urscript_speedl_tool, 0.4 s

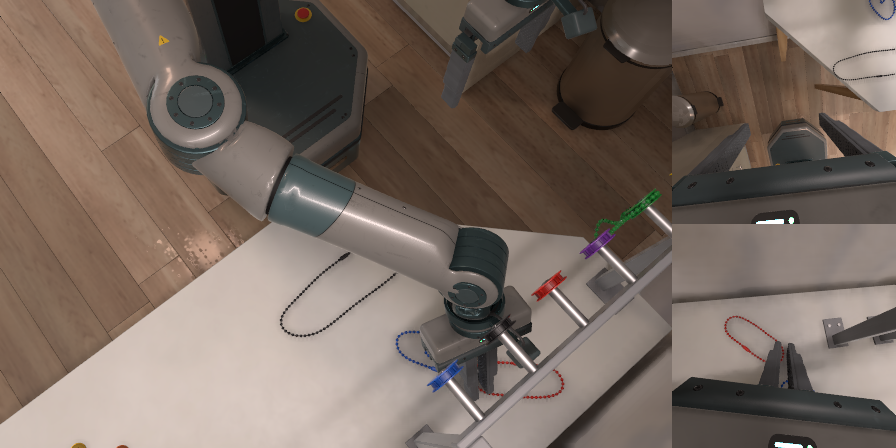R 194 872 54, 19 88 -43, -92 0 -40, 12. L 204 719 464, 0 100 0, -78 0 -63, 128. Camera 889, -1 95 32, 100 1 0

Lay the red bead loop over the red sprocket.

speedl(in_tool([0.004, -0.004, -0.016, 0.00, 0.00, 0.00]), a=5) # right
rq_move(243) # right
speedl(in_tool([0.000, 0.000, 0.000, 0.00, 0.00, 0.00]), a=5) # left
rq_move(0) # left
